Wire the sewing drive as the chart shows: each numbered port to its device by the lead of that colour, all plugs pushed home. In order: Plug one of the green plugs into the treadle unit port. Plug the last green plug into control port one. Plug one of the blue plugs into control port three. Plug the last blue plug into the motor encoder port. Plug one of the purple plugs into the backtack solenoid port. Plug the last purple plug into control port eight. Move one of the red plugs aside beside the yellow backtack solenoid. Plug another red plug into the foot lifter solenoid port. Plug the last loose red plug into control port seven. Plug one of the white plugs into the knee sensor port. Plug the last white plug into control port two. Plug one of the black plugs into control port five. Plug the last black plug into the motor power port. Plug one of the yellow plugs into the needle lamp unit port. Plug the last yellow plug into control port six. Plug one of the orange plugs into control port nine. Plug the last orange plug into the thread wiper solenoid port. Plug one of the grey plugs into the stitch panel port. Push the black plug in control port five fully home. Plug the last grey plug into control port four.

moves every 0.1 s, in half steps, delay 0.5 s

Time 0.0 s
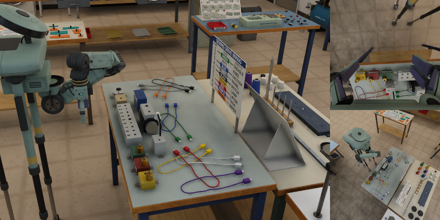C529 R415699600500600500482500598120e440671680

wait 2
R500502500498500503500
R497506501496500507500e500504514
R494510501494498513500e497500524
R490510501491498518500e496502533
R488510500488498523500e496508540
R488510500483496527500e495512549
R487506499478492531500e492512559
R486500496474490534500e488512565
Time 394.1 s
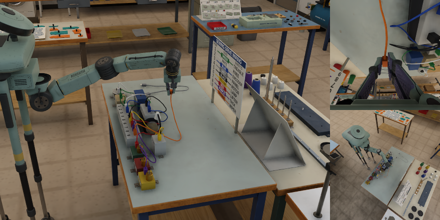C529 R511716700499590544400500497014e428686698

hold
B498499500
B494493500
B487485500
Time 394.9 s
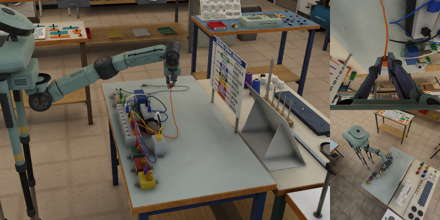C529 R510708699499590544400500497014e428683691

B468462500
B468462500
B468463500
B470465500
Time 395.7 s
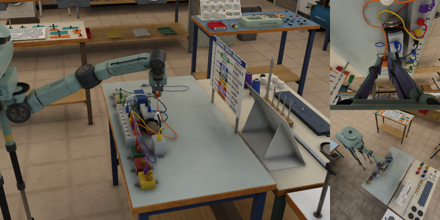C529 R492708669499590544400500497014e410683663

hold
hold
hold
hold
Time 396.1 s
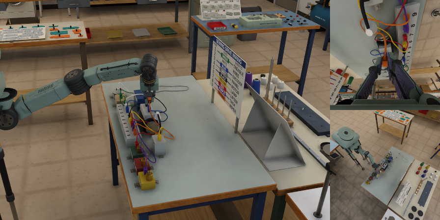C529 R483708655499590544400501497014e401682648

hold
R499504483486498496500
R496508465472496492500
R493508458467496489500
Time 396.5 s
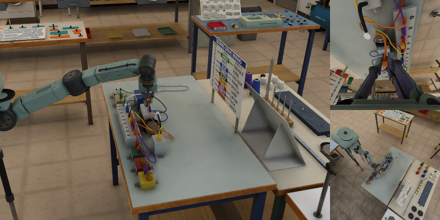C529 R482708654499590544400500497014e399683645

R494508456464498490500
R494508456463498491500
R494508456463496491500
R495508455463496491500
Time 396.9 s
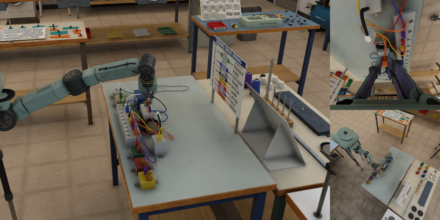C529 R482708651500593538400502496014e399683646

R495510455465496492500e489522545
R497510456465496492500e490526543
R494512456462496493500e490534546
R496516457464496494500
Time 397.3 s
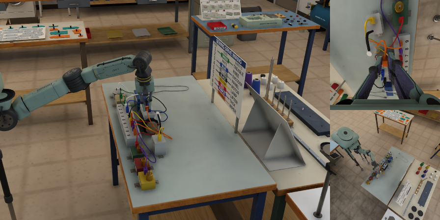C529 R480710642507599513401508492014e397684657

R494518456464496494500
R494518456464498494500
R494518456464498494500
R496518457463496496500
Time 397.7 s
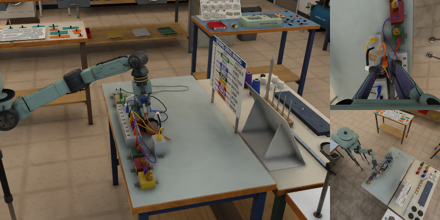C529 R479712632513598488402511487014e395689667

R494518456463496496500
R496518457464498497500e487564525
R496518457464498497500e488562523
R494518456463500496500
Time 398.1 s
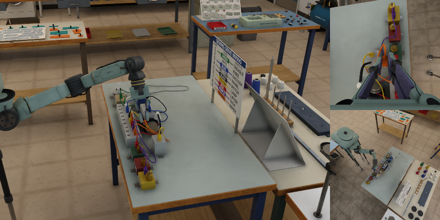C529 R478716623518591463402511481014e393699676

R494522456463500496500
R495530459464498497500
R493538458464498497500
R494552464468500499500
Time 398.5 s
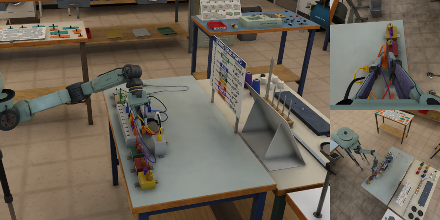C529 R477719613521578441403508476014e391713682

R496566469472500499500
R497556479482500498500
R498538492e489530498
R499516497
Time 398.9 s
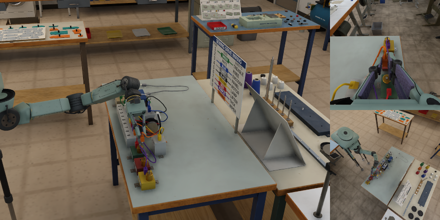C529 R475725604524559423404503473014e389729684

R500506500
hold
hold
hold
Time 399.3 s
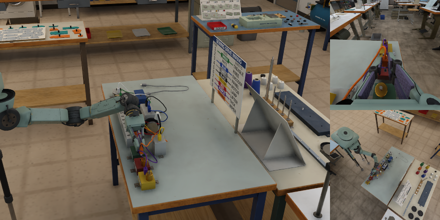C529 R474737598524544414404500473014e384748682

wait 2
R502500501
hold
R502498501
hold
R500500500
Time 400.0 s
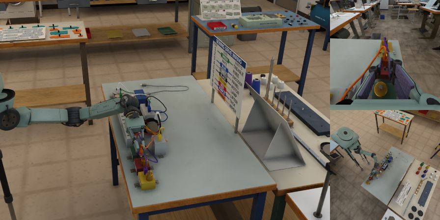C529 R474738598524545414404500473014e384748683

hold
hold
hold
hold
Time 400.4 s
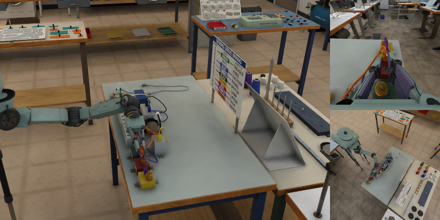C529 R475738599524545414404500473014e384748683

R498510499497500501500
R496518500494500499500
R496520500
R499514502
R500510500
R500510500
R500514500
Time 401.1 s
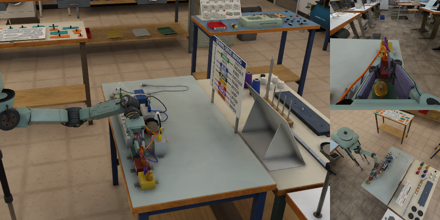C529 R474739598524544413404499473014e384749683

R500520500
R501526498503500502500
R504532498507500504500
R505538496
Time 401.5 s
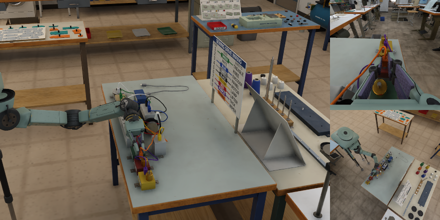C529 R474742598524542413404500473014e382752682

R505542492510500504500
hold
hold
R505528492504500505500
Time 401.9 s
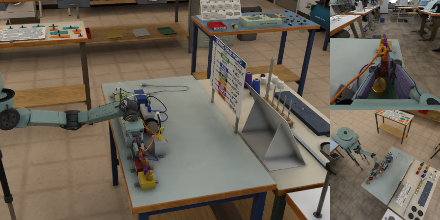C529 R473742599525541412404500473014e381754682

R505516492501500503500
R504506490
R504496490
R503484492e508482503
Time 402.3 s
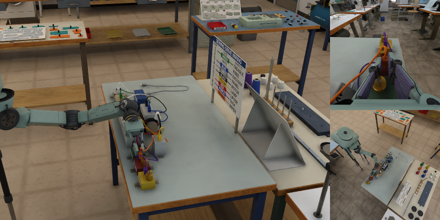C529 R473743600525542413404500473014e381753682

R502474497e507480504
R501478498
R501486494
hold
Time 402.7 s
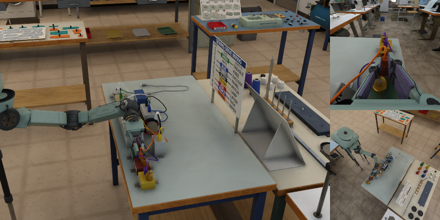C529 R474743599524542413404499473014e381754682

hold
hold
hold
hold
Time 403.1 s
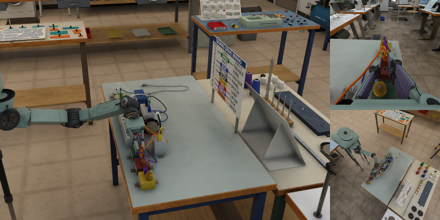C529 R474739598524543413404499473014e383750683

hold
R500502504
R499504506502502501500
R499510506
R499516502
R500518500
R500514500
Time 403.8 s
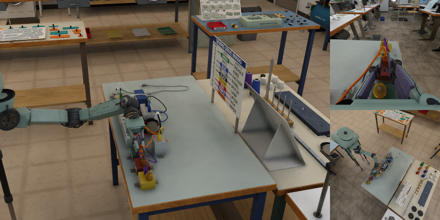C529 R474738598524543413404499473014e383750682

R500510500
R500508500
R502514501
R503520499
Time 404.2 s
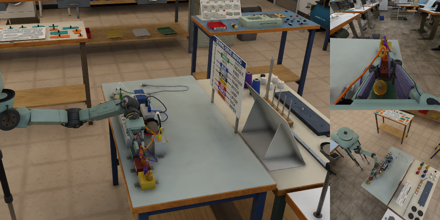C529 R474740599523543413404499474014e383751682

R503526499503500502500
R502532497
R503538495510500504500
R503540492
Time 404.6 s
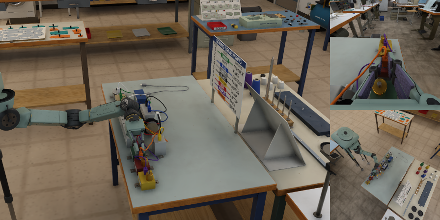C529 R474742599523543413404499474014e382752682

R504542493508500505500
R504542493508500505500
hold
hold
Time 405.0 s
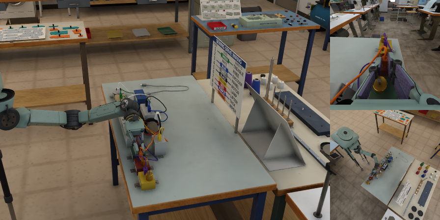C529 R474743600524542412404499474014e382753682

R505528492504500505500
R504516490502500504500
R504506490e504490500
R504496490e505484503
R501484494500500500500
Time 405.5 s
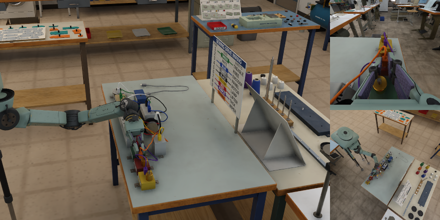C529 R474743600524542413404500473014e382753682

R499476497
R501480498
R503488495
R503494495
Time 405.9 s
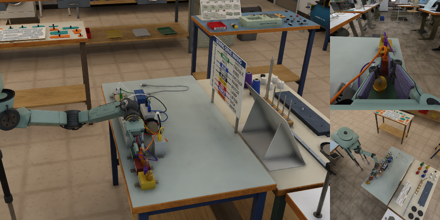C529 R474743599524543413404499473014e382753682

hold
hold
hold
hold
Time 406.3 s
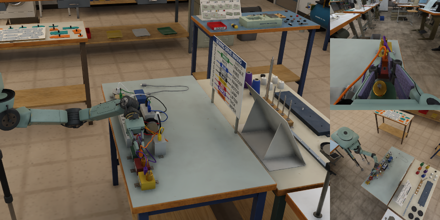C529 R474739598524543413404499473014e383750682

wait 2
R496508502
R494516506
R497518505
R501516503502500501500
R502512501
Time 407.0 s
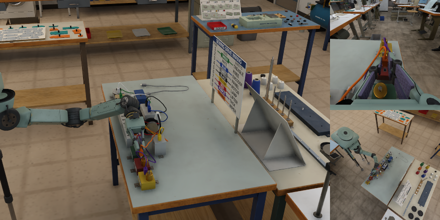C529 R474738598524543413404499473014e384749682

R500510500
R500514500
R501520498
R503526499503500502500
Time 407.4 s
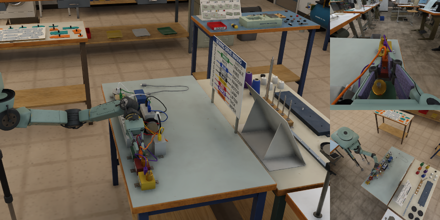C529 R474741598524543413404499473014e382751682

R504532498
R503536495508500503500
R503540492510500504500
R504540493508500505500
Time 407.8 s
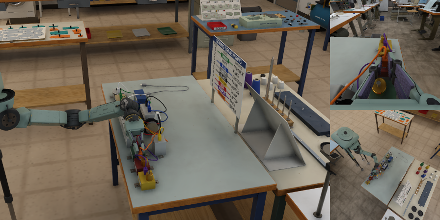C529 R474742599524543413404499473014e382752682

hold
hold
R503528492505500503500
R503516492502500504500
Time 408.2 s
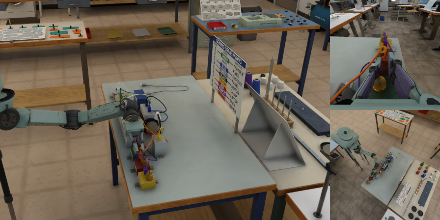C529 R473743599524543413404500473014e382753682

R504506493e506488501
R503496492e508482503
R503484492
R500476496
R501478498
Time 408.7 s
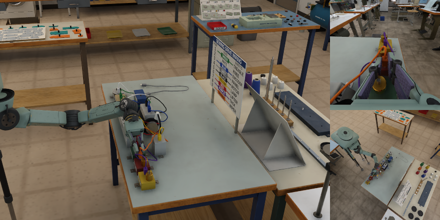C529 R473743600524542413404500473014e381754682

R502486497
R502494497498500499500
hold
hold
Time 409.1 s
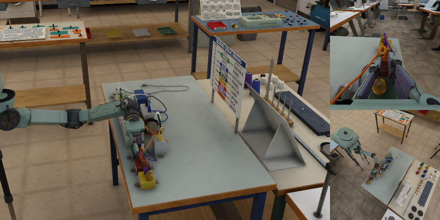C529 R474742598523544413404498473014e383751683

hold
hold
hold
R498482503
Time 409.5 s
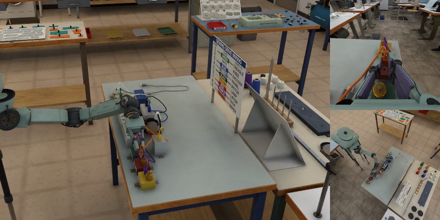C529 R474738598524544413404498473014e384749682

R496466510
R493458512
R489460510
R485466505
R483478501
R488488500
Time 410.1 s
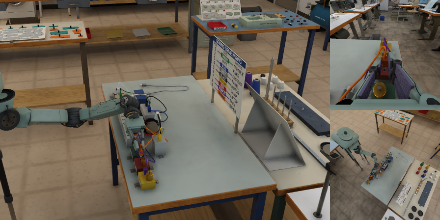C529 R474737598524543413404498473014e384749683

hold
hold
hold
hold
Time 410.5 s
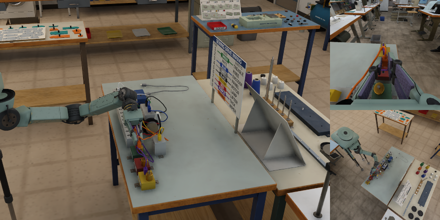C529 R472728600524543413404498473014e384745684

R479506489e489504510
R461514480
R461530480
R472546485
R487554490
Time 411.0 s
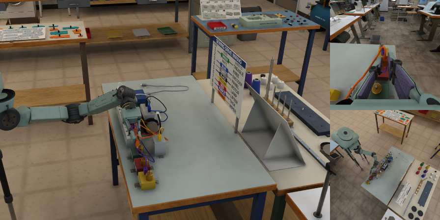C529 R470727600524543413404498473014e384745685

R499550497500502500500
R512536500
R521520504
R531508507
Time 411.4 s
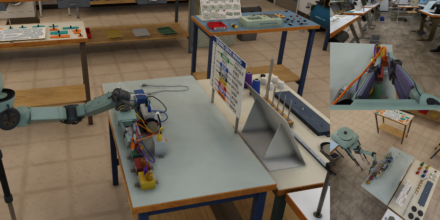C529 R464730597524543413404499472014e380748687

R539502510e519482493
R537500509e518480494
R531500507
R522498507
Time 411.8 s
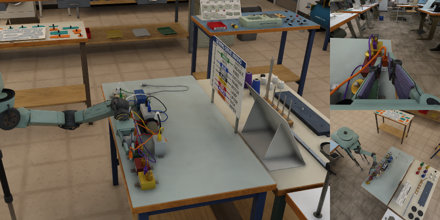C529 R463740596523543413404499473014e377755686

R512500503
R506502501
hold
hold
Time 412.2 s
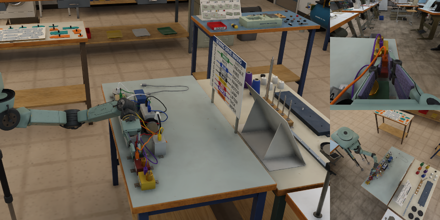C529 R471742597523543413404498474014e381752684

hold
hold
R501502503
R501504503
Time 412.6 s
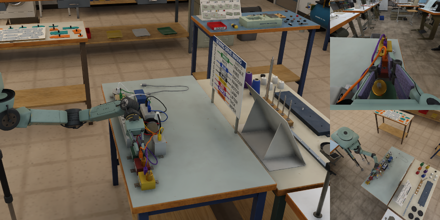C529 R474741598523543413404499473014e383751682

hold
R500504500
R500504500
R500506500
R500510500
R500514500
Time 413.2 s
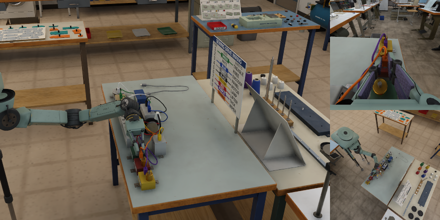C529 R474742599523543413404499473014e383751682

R499520502
R500524500504500500500
R500528500508500503500
R500532500508500505500
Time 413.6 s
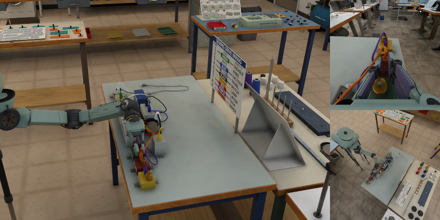C529 R474743599523543413404499473014e382752682

hold
hold
hold
R500512500501500503500
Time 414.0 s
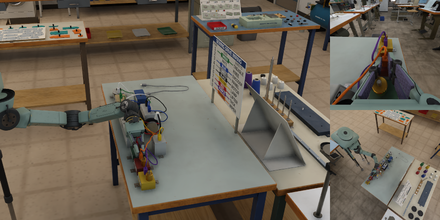C529 R474744599524543413404500473014e382753682

R500502500499500502500
R500498500499500502500
hold
R500498500498500499500
hold
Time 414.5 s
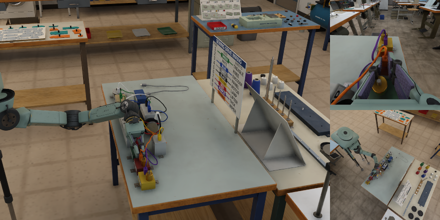C529 R474745599524544413404500473014e382753682

hold
hold
R500500500498500499511
hold
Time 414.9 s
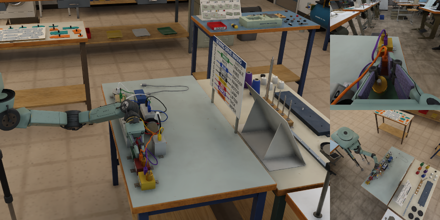C529 R474745599523544413404499473014e382753682

hold
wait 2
R500502500
hold
hold
